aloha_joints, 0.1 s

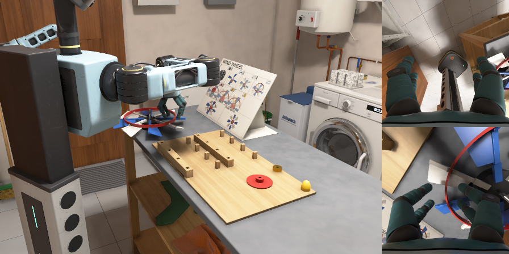R joints 91 26 -95 94 -94 91 144, 477 -83 76, 3 -12 -99, -25 96 -13, 46, tips 18 -31 131, 19 31 131, -19 31 131, -19 -31 131. L joints 151 93 -127 119 -80 113 -26, 349 402 216, 0 0 -100, 57 -82 0, 112, tips 19 66 131, 19 -66 131, -19 -66 131, -19 66 131. Torso joints 687. Base. Camera -609 -862 553, 78 50 -37, 54 -84 0
[2.644, 1.622, -2.212, 2.076, -1.396, 1.969, -0.457, 1.00, 0.019, 0.066, 0.131, 0.019, -0.066, 0.131, -0.019, -0.066, 0.131, -0.019, 0.066, 0.131, 1.594, 0.446, -1.658, 1.643, -1.633, 1.592, 2.518, 0.41, 0.018, -0.031, 0.131, 0.019, 0.031, 0.131, -0.019, 0.031, 0.131, -0.019, -0.031, 0.131, 0.687, 0.000, 0.000, 0.000]

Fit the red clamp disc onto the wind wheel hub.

[2.642, 1.625, -2.213, 2.079, -1.399, 1.967, -0.457, 1.00, 0.019, 0.066, 0.131, 0.019, -0.066, 0.131, -0.019, -0.066, 0.131, -0.019, 0.066, 0.131, 1.662, 0.490, -1.619, 1.687, -1.571, 1.655, 2.494, 0.42, 0.018, -0.031, 0.131, 0.019, 0.031, 0.130, -0.019, 0.031, 0.131, -0.019, -0.032, 0.131, 0.689, 0.000, 0.000, 0.000]
